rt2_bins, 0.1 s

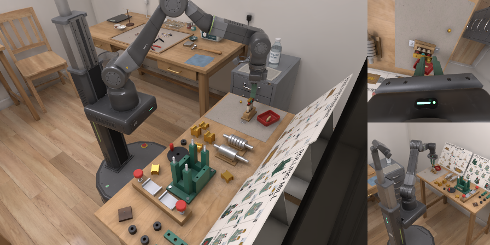R 669 193 118, 0 0 -100, -19 98 0, 19. Base. Camera 900 -751 753, -42 64 -64, 87 49 -7

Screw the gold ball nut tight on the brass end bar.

0 128 128 128 128 128 128 255 128 128 128
